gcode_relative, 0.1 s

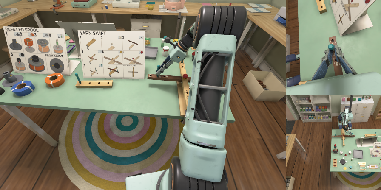R 615 -76 111, 11 53 -84, 98 -21 0, 11. Base. Camera -2 122 598, 67 -11 -74, -16 -99 0

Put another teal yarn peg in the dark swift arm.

G91 G1 X0.0 Y0.8 Z-2.4 A0.0 B0.0 C0.0 S0.0
